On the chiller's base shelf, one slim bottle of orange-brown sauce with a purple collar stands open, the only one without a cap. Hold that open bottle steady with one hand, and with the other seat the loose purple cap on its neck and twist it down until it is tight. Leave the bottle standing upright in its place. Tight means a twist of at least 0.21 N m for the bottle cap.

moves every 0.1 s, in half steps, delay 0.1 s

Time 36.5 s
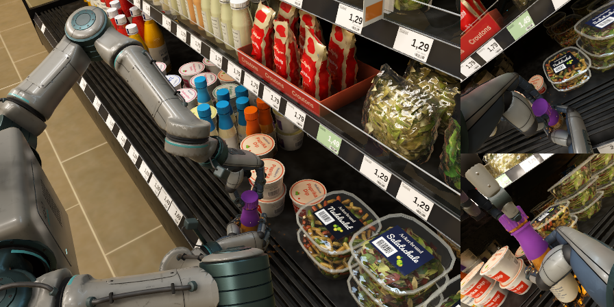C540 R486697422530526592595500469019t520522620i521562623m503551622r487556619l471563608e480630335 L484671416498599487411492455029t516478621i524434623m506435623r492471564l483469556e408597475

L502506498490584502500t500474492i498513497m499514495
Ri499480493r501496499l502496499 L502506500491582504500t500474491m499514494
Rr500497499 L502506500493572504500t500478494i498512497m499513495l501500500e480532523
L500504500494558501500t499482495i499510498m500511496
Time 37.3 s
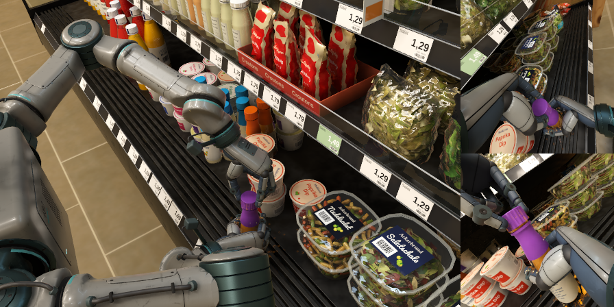C540 R486697422530525592595500469018t519522620i520560622m503551622r488556619l471564608e480630335 L485672415486598487405490529029t515478622i524434623m506435623r492471564l483469556e401605483

hold
hold
Ri500483494l502495499 Lt501480494i498510497m500512495
Lt501478493i498511497m500513495
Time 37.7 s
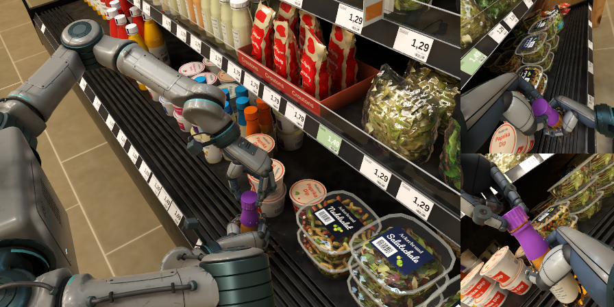C540 R486697422530525592595500469018t519522620i520559622m503551622r488556619l471563608e480630335 L485672415486598487405490529029t515478621i523434623m506435623r492471564l483469556e401605483

Lt501476493i498512497
Ri499485495l502497500 Lt502474491i498513496m499514494
Lt502472491i498514497m499515494
Lt502473491
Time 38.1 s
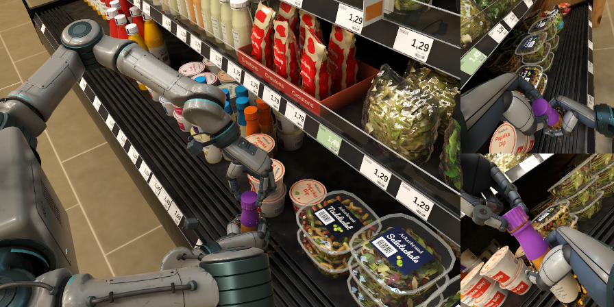C540 R486697422530526592595500469017t519522620i521559622m503551622r488556619l471564608e480630335 L485672415486598487405490529028t515478621i523434623m506435623r492471564l483469556e401605483

Rl502492499
Lt502476492i499513496m499514494
Lt501478493i499512497m499513495
Lt501481495i499510498m500512496
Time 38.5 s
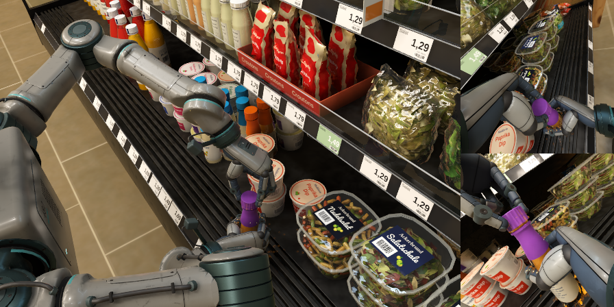C540 R486697422530526592595500469016t519523620i521558622m503550622r488556619l471562608e480630335 L485672415486598487405490529028t515478621i524434623m506435623r492471564l483469556e401605483

Lt501482495i498510498m500511496
Lt501480494
Lt501482495
hold
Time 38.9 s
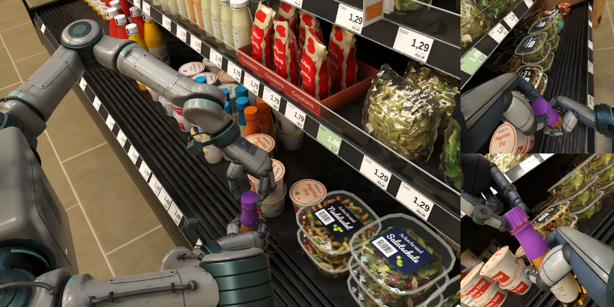C540 R486697422530526592595500469016t519523620i521558622m503550622r488556619l471562608e480630335 L485672415486598487405490529029t515478621i524434623m506434623r492471564l483469556e401605483

hold
Lt501481495
hold
Lt501480494
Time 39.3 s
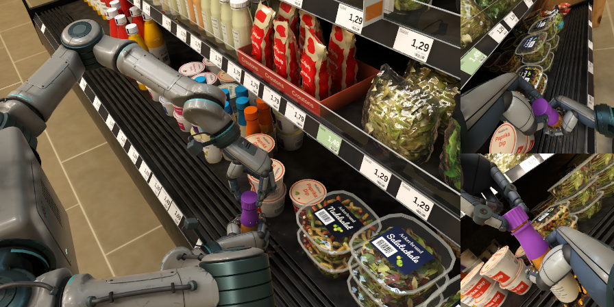C540 R486697422530526592595500469016t519523620i521558622m503550622r488556619l471562608e480630335 L485672415486598487405490529029t515478622i524434623m506434623r492471564l483469556e401605483

hold
Rt500532489r500496499 Lt500487497i499507498m500507497
Lt500498500i500501500m500501500r500500499l500500501
Lt500502500i500498500m500498500r500500501l500500501
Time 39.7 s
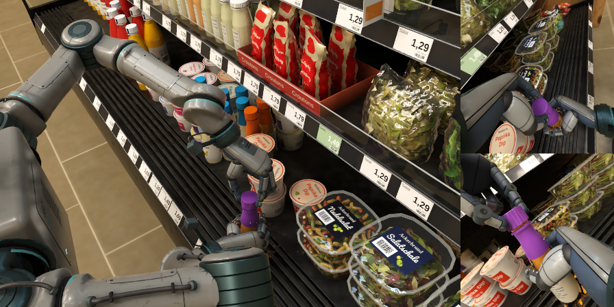C540 R486697422530526592595500469016t519523620i521558622m503550622r488555619l471562608e480630335 L485672415486598487405490529030t515478622i524433623m506434623r492471564l483469556e401605483

Lt500504500i500497500m500496500r499500500l501500500
Lt500507500i499492500m500490500r500500502l500500502
Lt500505500i499492499m500490499r500499505l500499505
Rt499530490i500486495r501496498 Lt500500501i500492498r500499506l500500506
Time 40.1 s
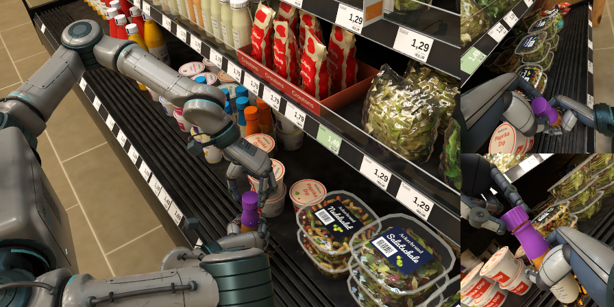C540 R486697422530525592595500469015t520523620i521558622m503550622r487555619l471562608e480630335 L484672415485598487405490529044t515484622i523426624m506425623r492471566l482469558e401606483

Rt497522495i500490497m501497498r501497499l502495499 Lt500497500i500497499m500499500l500499509
L500498500502490500500t499500500i500497500m500498500r499498508l500500505
Ri499492498r500498499l502496499 L498496500508466498500t500501500l500500506
Rm501497499l502497500 L496494499516442497500r500499504l500500505
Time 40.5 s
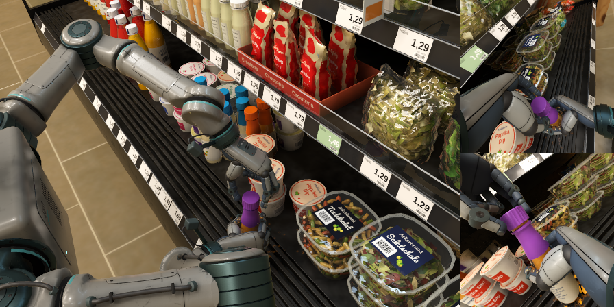C540 R486697422530526592595500469017t519522620i521558622m504550621r488555619l471561608e480629335 L484672416486598487403490522046t515483622i523421623m506422623r492470574l482469565e401605483

L495492497524422497500r500499503l500499505e536448459
Ri499486496l502497500 L500492498526410498500l500499502
Rl503495499 L502494498527406500500l500499502
L502494498525406501500l500499501
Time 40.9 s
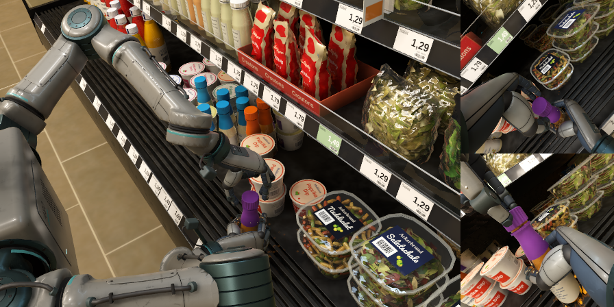C540 R486697422530526592595500469018t518522620i520561622m504550622r488555618l471562608e480630335 L484670415493600498411493454048t515484622i523421623m506421623r491468578l482468570e412591469

L500496498518406500500
Rt499524494i500487496m500498499l502497500 L500498500514404499500
L500500500510402500500
L500500498510402498500
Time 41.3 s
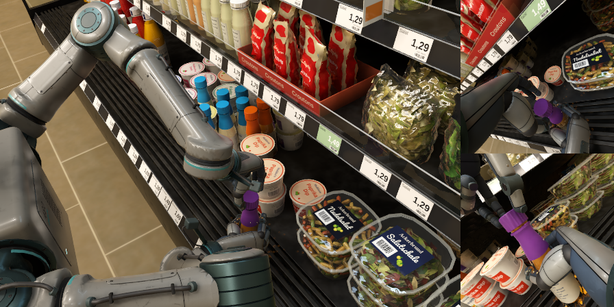C540 R486697422530526592595500469017t518522620i520559622m504550622r488555618l471562608e480630335 L484670415492600503465500406048t515484622i523421623m506421623r491468579l482468570e425587450

Rt499524494i500490497l502494499 L500500498510406498500
L500500498508404498500t500498499i500502500m500501500r500501499e536530447
L500500500507404496500t501493499i500504500m500503500r500501497l501500498
Rl502496499 L500504500509406496500t500499500i500501500m500501500r500500499l501500500
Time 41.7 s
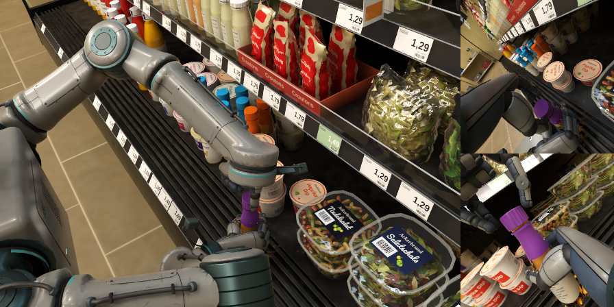C540 R486697422530526592595500469017t519522620i521558622m504550622r488555618l471562608e480629335 L484670415492600503536506407045t515482622i523422623m506421623r491469578l482468570e432593438

L500506500510406498500t501491499i500505500m500505500r500501498l501500499
Rl502498500 L500506500507412496500t501484496i500508499m500508498r500501496l501501496
L500506500505424497500t502478494i499512499m500512498
Rt500527492i499488496m500497498 L500506502504444499500t502484495i499508499m500508498r500501496l502501496
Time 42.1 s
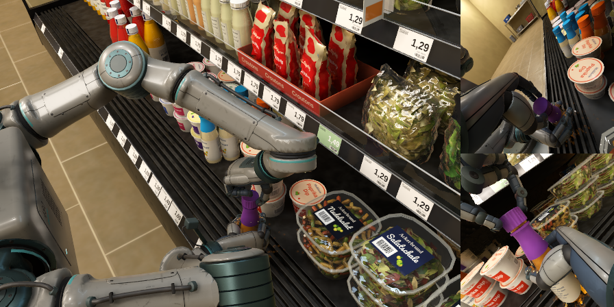C540 R486697422530526592595500469017t518522620i521558622m504550622r488555618l471563608e480629335 L484671415492600504582509444032t515474621i523428623m506428622r492469575l482468567e436599434

Rt502530490i499487496m500496498r501497499l502493499 L500504502502472500500t504476491i498514498m499510497r500501496l501500496
Rt502533488i499485495m500495497l502492499 L500502502500506500500t505475490i499514497m499510496r500501496l501500496
Rm500495498 L500502502496542501500t505471489i498518496m499514496r500501496l501500496
Rl502494499 L500502502492568502500t505470488i498519496m500514496r500501496l501500496
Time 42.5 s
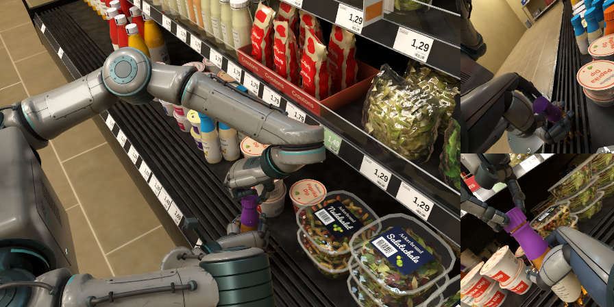C540 R486697422530526592595499469015t518524620i520559622m504550621r488555618l471562608e480629335 L484671415491600504586509449028t515473620i523429623m505431621r492471570l483469561e436601433

Rt502531489i500484494r500497499l502494499 L498502502493578504500r500501496
Rt501532489i500482494m501493497r500499500l502495499 L498504502495578503500m500512496r500501496l500500497
Rl502497499 L500504502493580504500m500511496r500500496
L500504502493580504500
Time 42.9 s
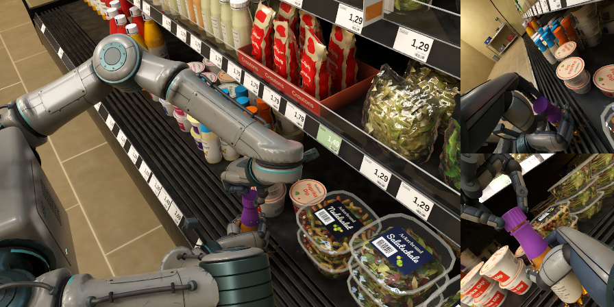C540 R486697422530526592595500469016t519524620i523561622m504549622r488555619l471562608e480630335 L484671415491600504543507410028t516473621i523429623m505432622r492472566l483469557e433594436

Rt500529491i498482494m501494497l501498500 L498504502493578504500
Rt500532489i497479493m501493496r500498499l501500500 L498504500493580504500t503470487r500500497
Rl501498500 L500504500493580504500e474486551
Rl502495499 L500504500493580504500
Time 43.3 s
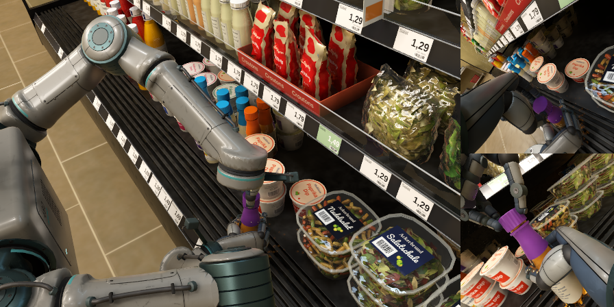C540 R486697422530526592595500469017t519523620i522562623m504549621r488555618l472563608e480630335 L484671415492600503493503400027t516473621i523429623m505432622r492472565l483469557e429590442

Rm501494497l501496499 L500504500495580503500
L500504498494578501500
Rr500499500l501499500 L500504498492578502500
L498506498493576504500t501471488i498520495m500513495
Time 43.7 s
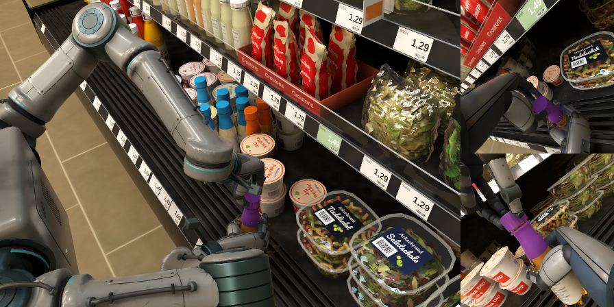C540 R486697422530525592595501469017t519523620i520562623m504549621r488554618l471562608e480630335 L484671415492600503434497425027t518472620i523428623m505432622r492472564l483469556e420588458

L498506498495568503500
L500504498495562503500t496472489i499522495m501512496
Rl501497500 L500506498494560501500e466526550
L500506498494560501500t492472488m501510496
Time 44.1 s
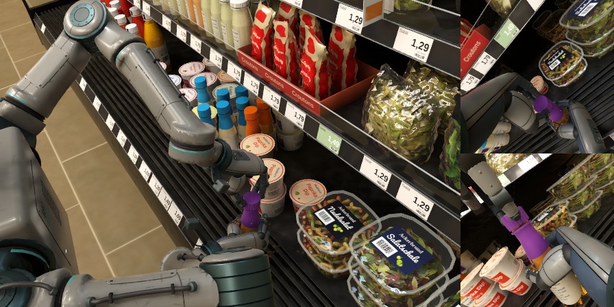C540 R486697422531525592595501468016t519523620i520562623m504549621r488555619l471562608e480630335 L484671415492600504408494462027t522472620i522427623m505433622r492472564l483469556e413591469

L500504498494558501500
Rl502494499 L499506496494558501500
L499504496494560501500t492472488m501507497
L499504496495560503500
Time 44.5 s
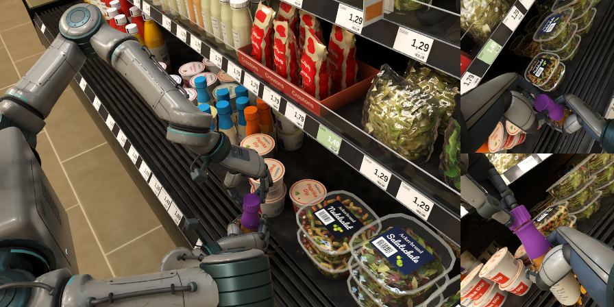C540 R486697421531525592595501468016t520523620i520561622m504548621r488554619l471561608e480630334 L484671416492600504400492502022t515469620i522428623m506438620r492472564l483469556e406595476

Rt498532489m500495498r500498499l502497500 L499504496495560503500t498472489i499526494m500505499
L497502495494550501500t505482494i499524494m499508498
Ri500487495m500497498 L497502497496528501500t509490497i499514496
Rt502533488i500490496r500499500l501493499 Lt507498501i499507499m500507499
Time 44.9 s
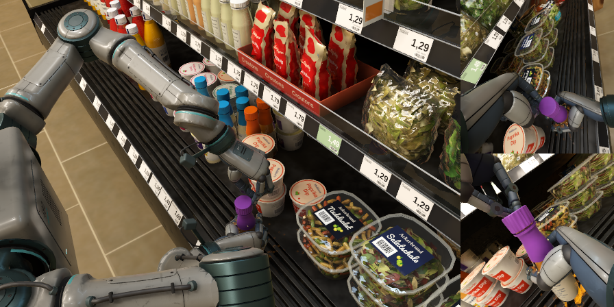C540 R485696422530525592595500469012t516523620i520553621m504547621r488554618l472563608e480630335 L484671416493600504407492535000t511450614i523443621m505441620r492472564l483469556e403599480

Ri500493497l500492499 Lt505503503i500503500m500504500
Rt502531489i500497499m501496498r500497499 Lt503507504i500502500m501502500
Rt502530490r501496498 L496504501t503507504m500502500r500499499
Rr501495498 L498502511t502511505i500499500m500499500r500500503l501501504
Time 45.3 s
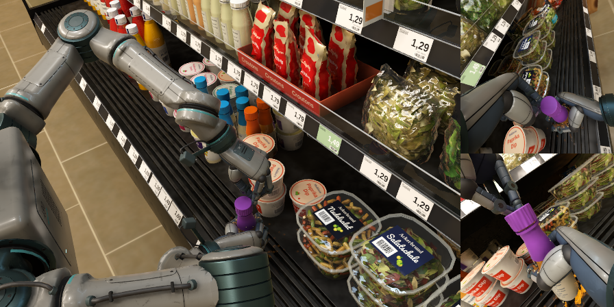C540 R485696422530526592595499469009t517526619i520553620m504548621r487555619l471564608e480629336 L484671415492600504407492535000t513450615i523442622m506441621r492472564l483469556e403599480

Ri500494498r501496499 L501496516498498502500t502520506i500492501m500492501r499498510l500499507
L503484512500488500500t501532506i501481501m500481502r499499508l499498513e493498504
L501474504500478500500t500528503i501482500m500480501r499499506l499498511
Rt499526491i500490497m500495497r500495498 L500474498500472500500t500517501i500485499r500499503
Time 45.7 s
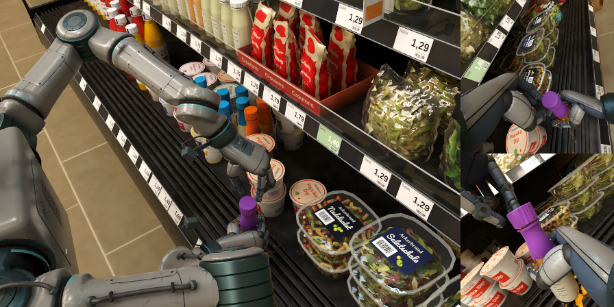C540 R486697422530526592595499469008t520529619i521555621m504548621r488554619l471563608e480629335 L485669418492600503405491530030t515474622i524429623m506429623r492470573l482468565e402599480

L499482494500470500500i500494500r500499503
L496490493500470500500i499499500r500499502
Rt498526491i498486495m501496498l502493499 L496494493502470500500i500501500r500499502
L496494491502470500500
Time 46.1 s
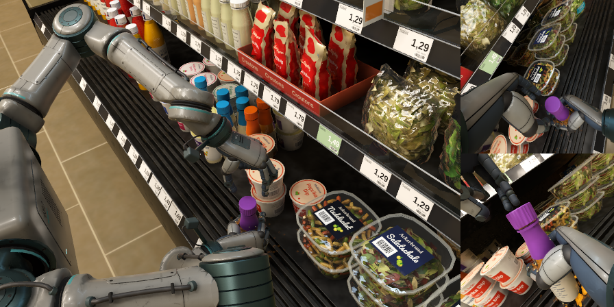C540 R486697422530526592595500469009t519528619i522558622m504547620r487553618l471562608e480629335 L484665416491600501400491505050t515485622i524420623m506420623r492469578l482468570e403594478

L498496492500476500500
Ri499491497l503492499 L499498496500488500500
hold
hold
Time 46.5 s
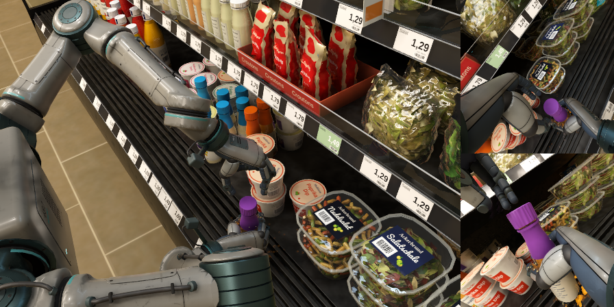C540 R486697422530526592595500469008t519528619i521555621m505547621r487553618l471562608e480629335 L484665415491600500401491493050t515485622i524420623m506420623r492468578l482468570e404592476

L499502494506474499500t500501500i500499500m500499500
L495500487513444495500
L493500479518424490500
L493500479520414488500
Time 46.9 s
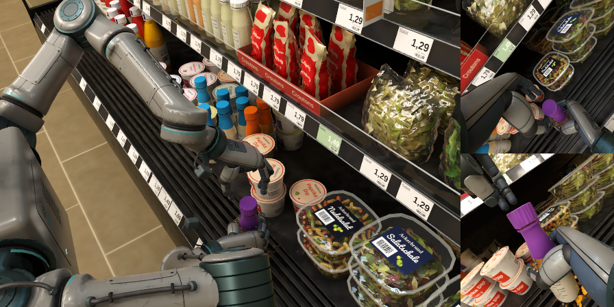C540 R486697422530526592595500469008t520528619i521556621m505547621r487553618l471562608e480629335 L483665413493600504406495466052t515486622i524419623m506419623r492468578l482468570e408588470

L496502482518408488500e568474389
L497506488516406490500e561494395
L497512495510406490500
Rt497526491l503492499 L498516498508408490500t500499500i500501500
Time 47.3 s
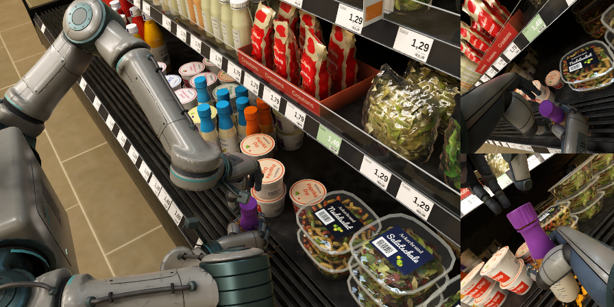C540 R486697422530526592595500469008t520528619i521556621m505547621r487553618l471562608e480629335 L482666410496599512457509410052t515486622i524419623m506419623r492468578l482468570e424583444

L498528502504426491500t500492499i499505500m500503500r500501498
L498536502503450493500t500495500i500506500m500504500r500500499
L499526504502472498500t500490500i500512500m500512500
Li500512500m500511500
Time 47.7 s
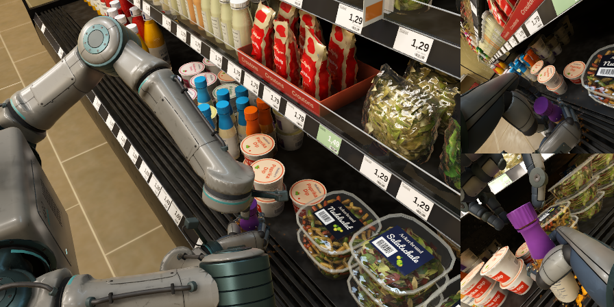C540 R486697422530526592595500469008t519528619i521556621m505547621r487553618l471562608e480629335 L482672411496599512496512401043t515481622i524424623m506422623r492469578l482468570e430587437

L500502500t500494500i500511500m500511500
Lt500504500i500499500m500504500
Lm500504500
Rt496526492i500491497m500497499r501495498l504492499 Lt501491498i499508499m500503499
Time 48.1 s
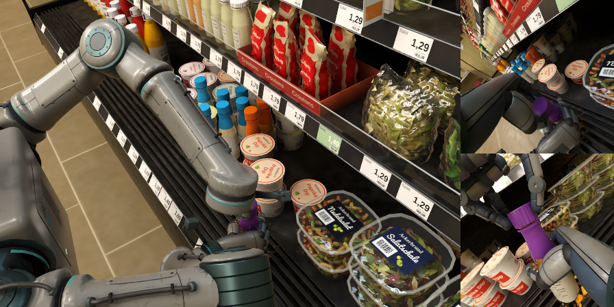C540 R486697422530526592595500469008t519528619i521556621m505547620r487553618l471562608e480629334 L481672411496599512498512401034t515479622i524429623m506433623r492468578l482468570e431588436

Lt502477493i498516497m500510496r500501496l501501497
Lt503466487i497522495m500515493l501501496
Rt496526491i499493498 Lt502475491i498517496m500512495r500501496l502501496
Lt502477492m500510496r500501496l502500496
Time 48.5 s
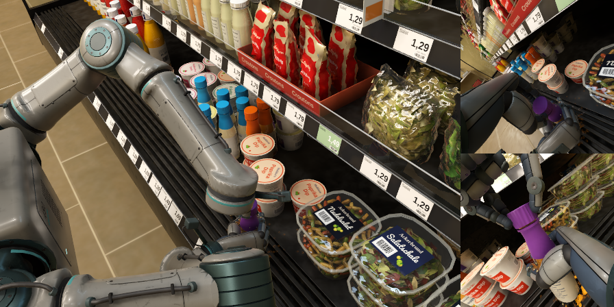C540 R486697422530526592595500469008t519528619i522556621m505547621r488553618l472562608e480629334 L481672411496599512498512401027t515475621i524431623m506435622r492469575l483469566e431588436

Lt503474491i498519496m499511496r500501496l502500496
Ri499487495 Lt503471489i497520495m499513495r500501496l501501496
Lt504468487i497522494m499515494r500501496l500501496
Lm500514494r500501496l500501496
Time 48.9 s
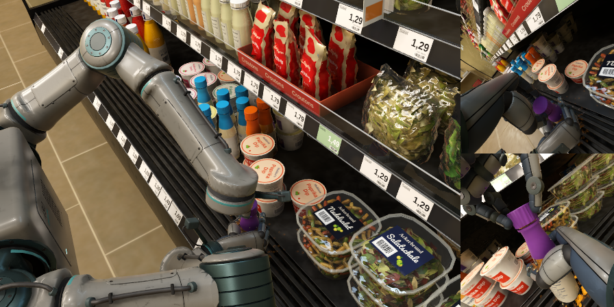C540 R486697422530526592595500469008t519528619i521555621m505547621r488553618l472562608e480629334 L481672411496599512498512401027t515476622i524432624m506435622r492470571l484469562e431588436

Ri500496499 L500500500500504500500t504467486r500501496
L500500500498520502500r500501496l501499498
L500502500497536505500r500500496
Rt495525492i500493498 L500502500497544507500
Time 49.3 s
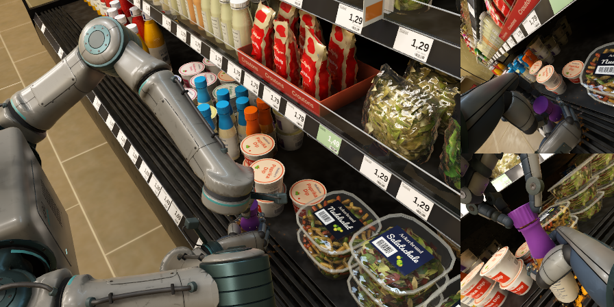C540 R486696422530526592595500469008t519529619i522556621m505548621r488553618l471562608e480629334 L481672411496599512484511402027t519476622i525431624m506436622r492472566l484469558e429587438

Ri499491497 L500502500499548506500t500468486m499511495r500500497l500500499
L500502500499548504500t497467486i496523493r499500497
L500502500497544505500
L500502500497528505500t492468486i497524493m500509496
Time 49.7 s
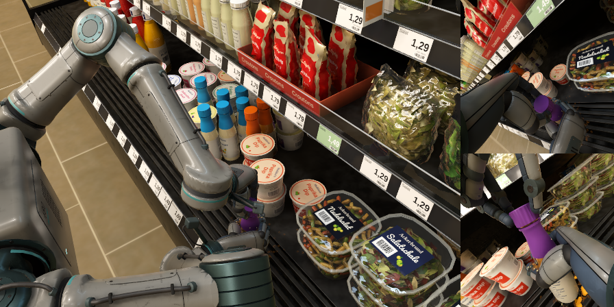C540 R486696422530526592595500469007t519529619i521555621m505548621r488553618l471562608e480629334 L481672411496599513452509413025t522475621i523430623m505439621r492471564l483469556e426585444

Lt493469487i498525493m500507497
Rm500496498l505491498
hold
L502502500t495476491i498519495m500505498r500500499
